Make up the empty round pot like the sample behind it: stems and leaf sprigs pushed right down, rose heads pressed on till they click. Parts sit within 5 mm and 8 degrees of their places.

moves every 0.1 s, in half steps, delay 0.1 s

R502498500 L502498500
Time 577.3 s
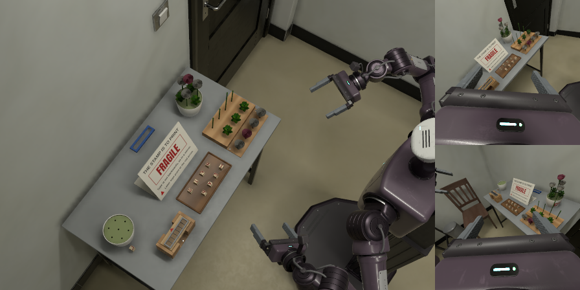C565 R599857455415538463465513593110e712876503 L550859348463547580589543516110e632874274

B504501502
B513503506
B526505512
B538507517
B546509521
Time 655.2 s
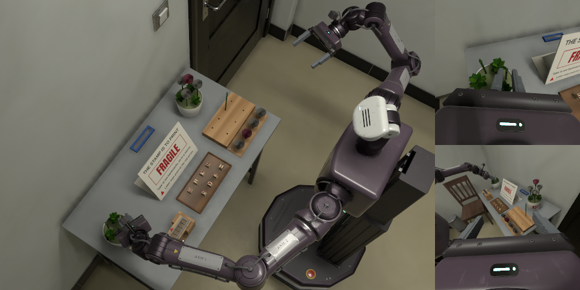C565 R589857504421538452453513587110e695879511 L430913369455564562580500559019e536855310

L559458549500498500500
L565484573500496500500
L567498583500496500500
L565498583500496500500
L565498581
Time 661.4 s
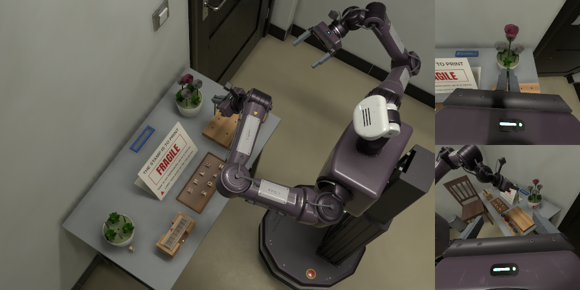C565 R589857504421538452453513587110e695879511 L508889475441565547563500578004e522836373

L441472409500490500500e497496416
L439474409500490500500e501504416
L439476409500490500500e507504416
L438476407500490500500
L438480407500490500500
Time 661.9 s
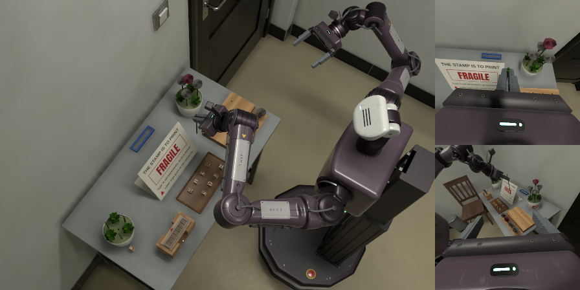C565 R589857504421538452453513587110e695879511 L490882451436565542555500583004e522834349

L438484407500490500500
L438488407500490502500
L436490405500490502500
L436492405500490500500
L438494407500488500500
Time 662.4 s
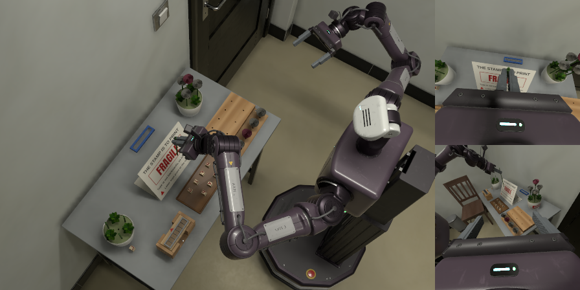C565 R589857504421538452453513587110e695879511 L472878426433565536547500588004e527839327

L438500407500488500500
L438502407500490502500
L438504405502490502500
L438504407502490502500
L438506407500490500500
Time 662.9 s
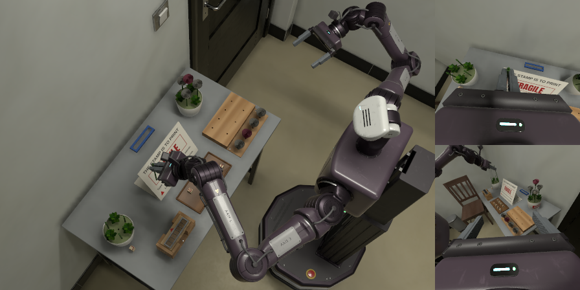C565 R589857504421538452453513587110e695879511 L454879401429564529538500593004e534845313

L441506409500490500500
L443506411500490502500
L447504419500490502500
L461504439
L477502460500496500500
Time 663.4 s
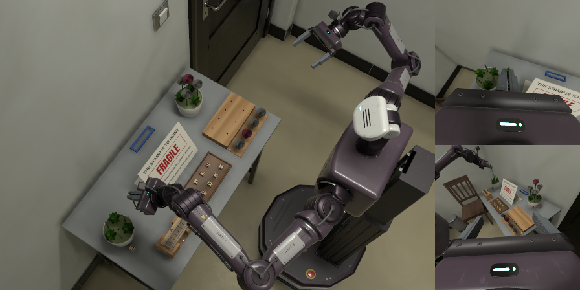C565 R589857504421538452453513587110e695879511 L437881377427564523529500596004e538849307

L490498480
hold
hold
hold
hold
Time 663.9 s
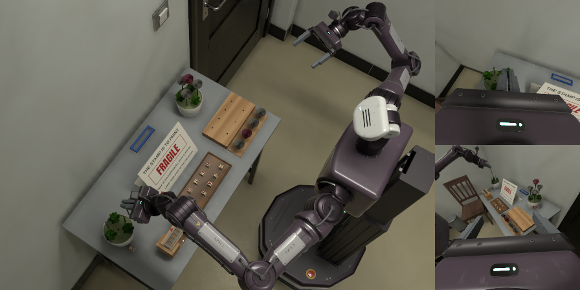C565 R589857504421538452453513587110e695879511 L433881371426564521528500596004e539849307

hold
L504498502
hold
hold
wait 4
L488500488e500490504
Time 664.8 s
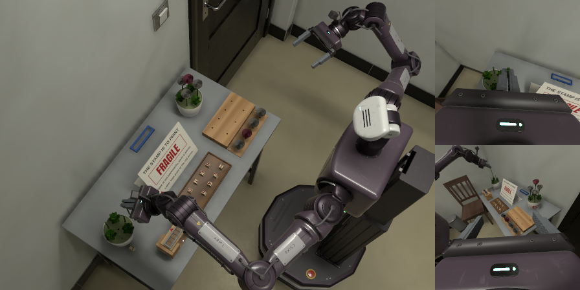C565 R589857504421538452453513587110e695879511 L434881372426564521528500596004e539849307

L472502474e496492506
L459508463
L457524459
L467536467500500502500
L482544480
